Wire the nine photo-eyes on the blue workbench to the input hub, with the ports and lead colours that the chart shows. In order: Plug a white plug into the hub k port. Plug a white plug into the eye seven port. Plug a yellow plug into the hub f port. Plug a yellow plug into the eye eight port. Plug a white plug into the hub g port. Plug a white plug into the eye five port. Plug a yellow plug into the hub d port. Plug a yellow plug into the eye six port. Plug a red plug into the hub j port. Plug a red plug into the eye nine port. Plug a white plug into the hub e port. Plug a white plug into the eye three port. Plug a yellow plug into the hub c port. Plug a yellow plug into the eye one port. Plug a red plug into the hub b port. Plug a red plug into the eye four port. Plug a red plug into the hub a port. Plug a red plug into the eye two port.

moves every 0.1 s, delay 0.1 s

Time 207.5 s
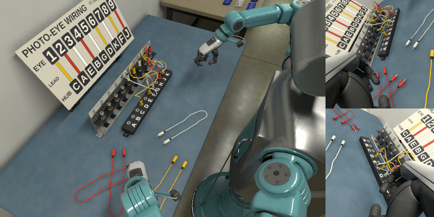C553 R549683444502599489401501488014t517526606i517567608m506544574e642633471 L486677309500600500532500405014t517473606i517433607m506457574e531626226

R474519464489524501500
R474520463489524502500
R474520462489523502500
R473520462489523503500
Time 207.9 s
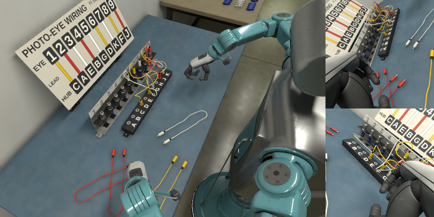C553 R538691427494596473403500523014t517526606i517567608m506544574e629649470 L486677309500600500532500405014t517473606i517433607m506457574e530626226

R473520462490523504500
R474520462490523505500
R475520462491523506500
R475522462492521506500e471545462
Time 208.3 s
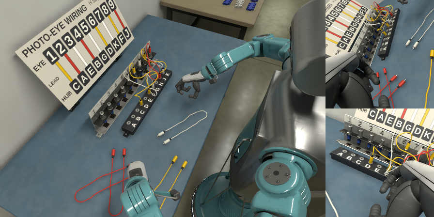C553 R526700410477590464416500554014t517526606i517567608m506544574e615670459 L486677309500600500532500405014t517473606i517433607m506457574e530626226

R475524463493520506500e474541458
R476526464494518506500e478538454
R478525466495516505500e483532454
R483520473497512504500e488522462
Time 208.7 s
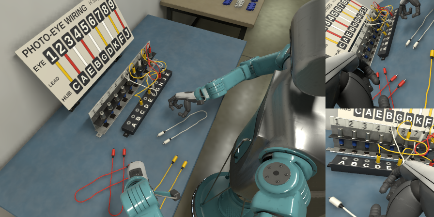C553 R514710395460584464434500575014t517526606i517567608m506544574e605686440 L486677309500600500532500405014t517473606i517433607m506457574e530626226

R489514482498509504500e493513474
R495508491e497507487
hold
hold
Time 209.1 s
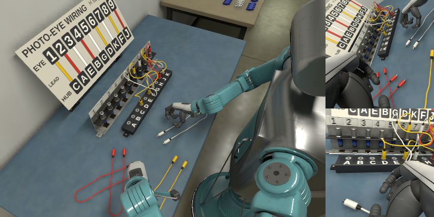C553 R511714390454582466440500580014t517526607i517567608m506544574e603690433 L486677309500600500532500405014t517473606i517433607m506457574e530626226

hold
hold
R496503498
R492507495
R487511490500501500500
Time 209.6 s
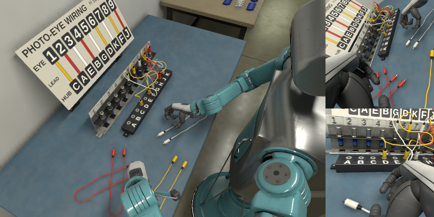C553 R510715389454582466440500580014t517526606i517567608m506544574e602690432 L486677309500600500532500405014t517473606i517433607m506457574e531626226

R483515487
R483517487
R486517489
R491515493
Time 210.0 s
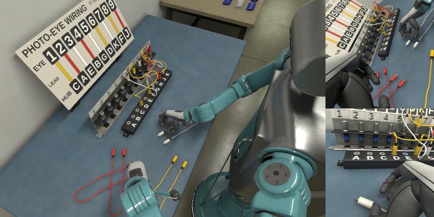C553 R503722384454582466440500580014t517526606i517567608m506544574e597692425 L486677309500600500532500405014t517473606i517433607m506457574e531626226

R495512496
R498508498e498500499
R499505500e498499501
hold
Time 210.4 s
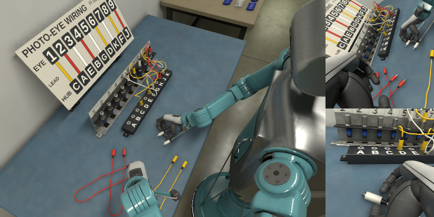C553 R501726382454582466440500580014t517526606i517567608m506544574e596692424 L486677309500600500532500405014t517473606i517433607m506457574e530626226

hold
hold
hold
Rt500503500i500497500
Rt500505500i500495500
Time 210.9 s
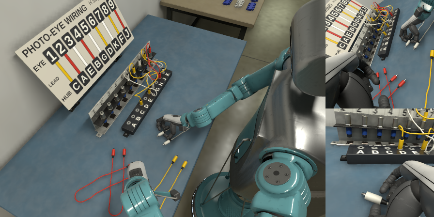C553 R501726382454582466440500580013t517527606i517567608m506544574e596692424 L486677309500600500532500405014t517473606i517433607m506457574e531626226

Ri500495500
Ri501495500
Rt500502500i501495500
Ri501495500
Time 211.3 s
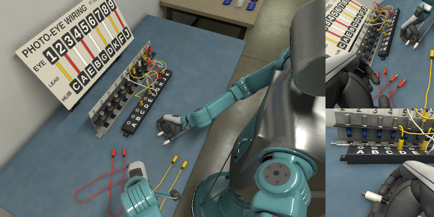C553 R501726383454582466440500580005t518531606i518560608m506544574e596692424 L486677309500600500532500405014t517473606i517433607m506457574e531626226

Rt500502500i500495500
Rt500501500i500499500
Rt500507497i501493496m500500499
Rt502515492i503486491m500500497
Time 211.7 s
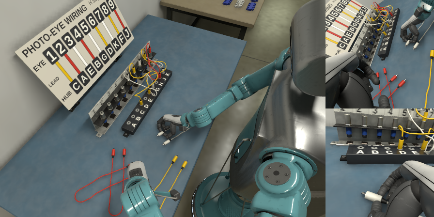C553 R501726383454582466440500580003t518533606i518558608m506543574e596692424 L486677309500600500532500405014t517473606i517433607m506457574e531626226

R500500500t502517490i504484489
R500495500t502512493i503488492m500500497
R500489500t501508496i502492495m500500497
R499480500500500499500t501507496m500500497
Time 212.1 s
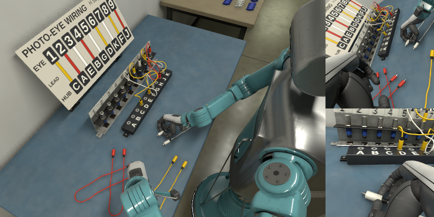C553 R501724383454582466440500580001t518534606i518557607m506544570e596692424 L486677309500600500532500405014t517473606i517433607m506457574e531626226

R499471502501499498500m500500497
R497463505503496496500m500500497e482488510
R495458508506494494500e475482512
R494454510508492492500t500509495i501490494m500500497e470478511
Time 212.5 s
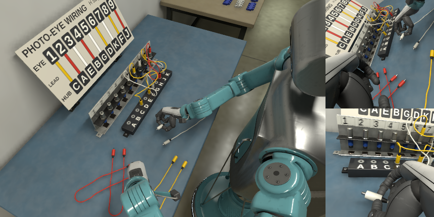C553 R500709385460586468437499577001t518534606i519557607m506544566e589687427 L486677309500600500532500405014t517473606i517433607m506457574e531626226

R493452510508491491500t501511494i502488493e468475509
R493452510508491491500t501513492i502486491m500501498e467472507
R493453510509491491500t502512493i503487492m500501498e466465510
R493459511511490491500t501508496i502490495e467455516
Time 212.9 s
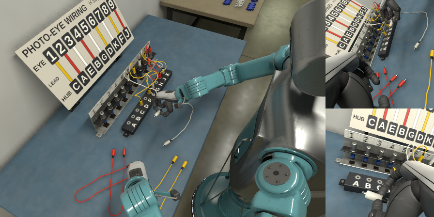C553 R498689389476594475427499568001t518534606i519557607m506545563e575675432 L486677309500600500532500405014t517473606i517433607m506457574e531626226

R492468513513489490500t500506496i501492495m500501499e471451518
R490481515516487488500t501508496i502491495e477457512
R489492515518485488500t501507496e482459509
R489498515520484489500i501492495e486465506
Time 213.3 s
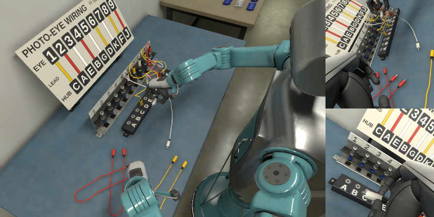C553 R495680396495600495415498552002t518534606i519557607m506545562e565656438 L486677309500600500532500405014t517473606i517433607m506457574e531626226

R490500517522484490500t501509495i502490494e488473501
R491500515522484491500t500508495
R491500515522484492500t500506496i501492495
R491501516523484494500t501509495i500490494
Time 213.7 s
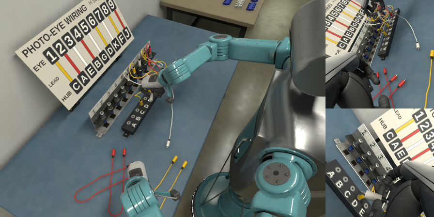C553 R491680404506596529404497529002t518534606i520557608m506545562e560646437 L486677309500600500532500405014t517473606i517433607m506457574e530626226

R492502516524484496500t501508496
R493502515524484498500t501506496i501492495
R493503516523484499500
R492509517522485500500
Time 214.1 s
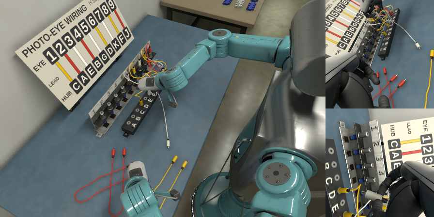C553 R488680412501581558400496507002t518534606i519557607m506545562e559642437 L486677309500600500532500405014t517473606i517433607m506457574e531626226

R492517519521486501500
R492528520518488502500
R492537521515489503500
R493540521513491503500t500507496i502491495
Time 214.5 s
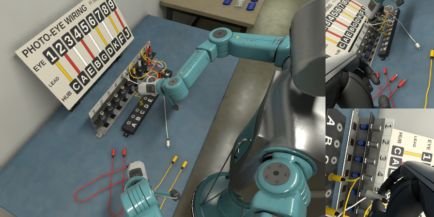C553 R483690422484559580401495484002t519534605i519557607m506545562e562645441 L486677309500600500532500405014t517473606i517433607m506457574e531626226

R493539519511492503500t500510495i502489494
R495533515507495502500t501512494i503487492
R497526512503497501500t501514492i503485490
R498518507t501513493i503486491
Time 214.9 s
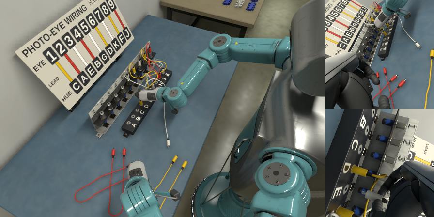C553 R480704429476548584403495475002t518534605i518557607m506545562e565653440 L486677309500600500532500405014t517473606i517433607m506457574e531626226

R499512505t501512494i503487493
R500506502t501514493i503485492
Rt502516491i504483490
Rt502518489i504481488
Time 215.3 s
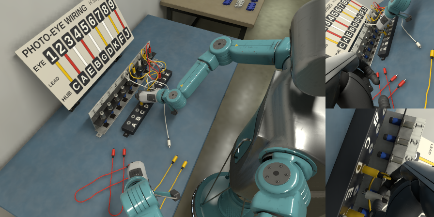C553 R480707430476548584403494475002t518534606i518557608m506545562e565654440 L486677309500600500532500405014t517473606i517433607m506457574e531626226

R500501500t503521487i505479486
hold
hold
R500503500501500499500t502521487
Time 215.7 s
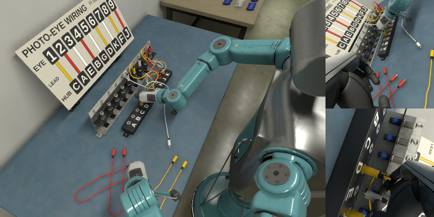C553 R480707430476549584403494475002t518534606i518557608m506545562e565654440 L486677309500600500532500405014t517473606i517433607m506457574e531626226

R500506500502500498500
R500507500
R501507500
R501507500
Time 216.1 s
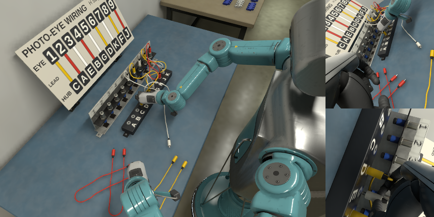C553 R480710430477548585403496475002t518534606i518557608m506545562e565655438 L486677309500600500532500405014t517473606i517433607m506457574e531626226

R501506501
hold
hold
hold
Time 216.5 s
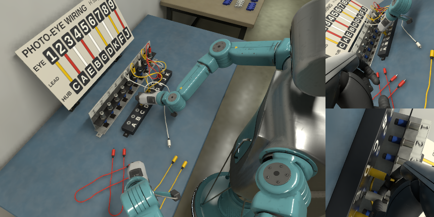C553 R480710430477548585403496475001t517535606i518557608m506545562e565656438 L486677309500600500532500405014t517473606i517433607m506457574e531626226

hold
R501505501e499499499
R501507502
R502509502
R502510502
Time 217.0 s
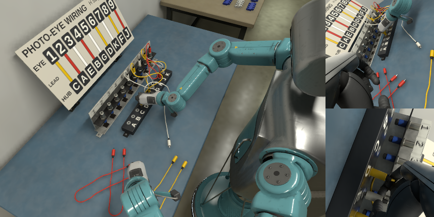C553 R480711430476548585403496475001t517535606i518557608m506545562e565656438 L486677309500600500532501405014t517473606i517433607m506457574e531626226

R502512502
R502513502
R502514502
R502513502
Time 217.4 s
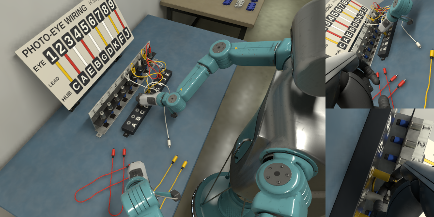C553 R480712430476548585403495475001t516535606i518557608m506545562e565657437 L486677309500600500532501405014t517473606i517433607m506457574e530626226

hold
hold
R501510502
R501508501
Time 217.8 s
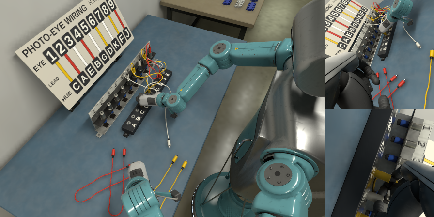C553 R480713430476548585403495475001t515535606i518557608m507545562e565657437 L486677309499600500532501405014t517473606i517433607m506457574e530626226

R501506501
R500504501
hold
hold
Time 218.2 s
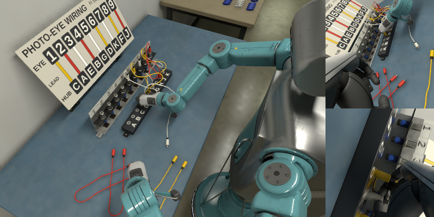C553 R480712430476548584403496475001t516535606i518557608m507545562e565656437 L486677309500600500532500405014t517473606i517433607m506457574e530626226

hold
hold
hold
R499501500500500500500
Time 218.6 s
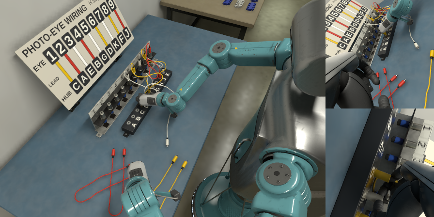C553 R480712430476548585403496475001t516535606i518557608m507545562e565656437 L486677309500600500532501405014t517473606i517433607m506457574e531626226

hold
hold
hold
R500500500500500500500
hold
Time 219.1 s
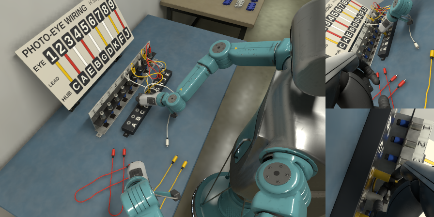C553 R480712430476548584403496475001t517535606i518557608m507545562e565656438 L486677309500600500532500405014t517473606i517433607m506457574e531626226

hold
hold
R500500500500500500500
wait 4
Rt503520488i504480487m500499501
Rt502512494i502489493m500499505
Rt501502499i500500498m500501507
Rt501497501i500505500m500499509
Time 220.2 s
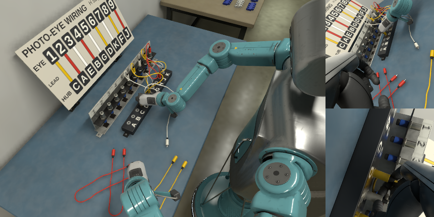C553 R480712430477549584403495476001t517534606i518557608m507544565e565656438 L486677309500600500532500405014t517473606i517433607m506457574e531626226

Ri499506500m500499508
Rt501497500m500499504
Ri500503500m500500502
Rt500500499
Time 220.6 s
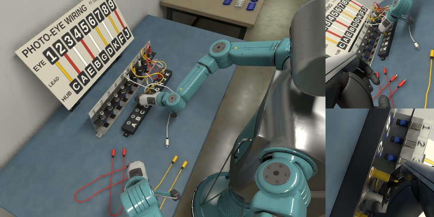C553 R480712430476549584403495476008t518531607i518564608m507544574e565656438 L486677309500600500532500405014t517473606i517433607m506457574e531626226

R500499500
R501497500501500499500m499500500
R501491499t500499500i500501499
R501482496501500500500i499501499
R503477490t500498500i499502499
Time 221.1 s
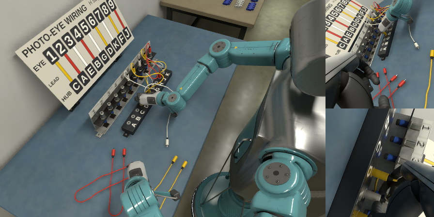C553 R480709430477548585403496475008t518531606i518565607m506544574e565654439 L486677309500600500532500405014t517473606i517433607m506457574e531626226

R506477480t500498500i500501500
R508479470t500497500i500501500
R511480461e489494487
R512482460497500499500t499498500i499501500e489494486
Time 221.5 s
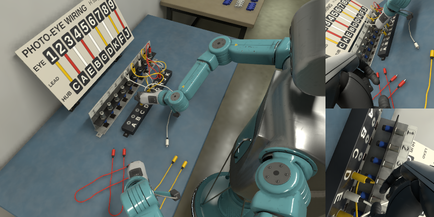C553 R483700420477548585403496475012t518528606i518566607m506544574e562652436 L486677309500600500532500405014t517473606i517433607m506457574e531626226

R511485465491501497500
R511487474484503496500
R510490483478504494500
R510492489473504493500
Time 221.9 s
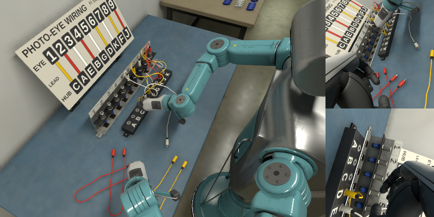C553 R488694405481563575403497478013t517527606i517567607m506544574e561651435 L486677309500600500532500405014t517473606i517433607m506457574e531626226

R510494491471504494500
R511496490471504494500
R512497489471504495500e514506516
R512498489470504495500
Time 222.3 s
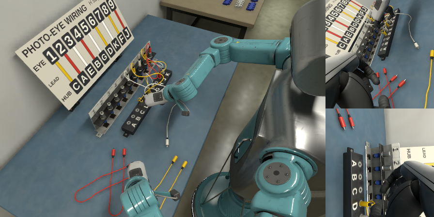C553 R493692400492590543401498485013t517527606i517567607m506544574e567653442 L486677309500600500532500405014t517473606i517433607m506457574e531626226

R512499489470505496500
R513500489471505496500
R513500489471504497500
R513506490471504498500
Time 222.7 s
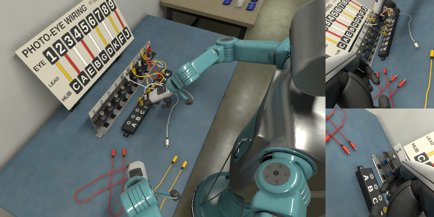C553 R499692393499600500400499493013t517527606i517567607m506544574e575659448 L486677309500600500532500405014t517473606i517433607m506457574e531626226

R513517490472505498500
R513530489474504498500
R513542488476504499500e534529500
R512544490480504500500
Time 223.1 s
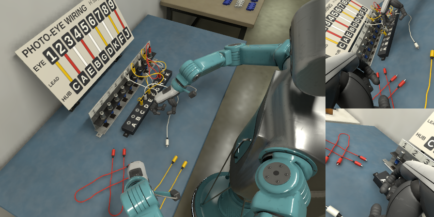C553 R505701387500592460400500499013t517527606i517567607m506544574e589671449 L486677309500600500532500405014t517473606i517433607m506457574e531626226

R509535492485503500500
R505521496491501500500
R502509498496500500500
hold
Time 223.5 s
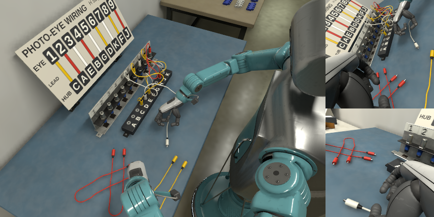C553 R508714383499582443400500502013t517527606i517567607m506544574e596677448 L486677309500600500532500405014t517473606i517433607m506457574e531626226

hold
R500500500
R500501498
R500504494
R499509488
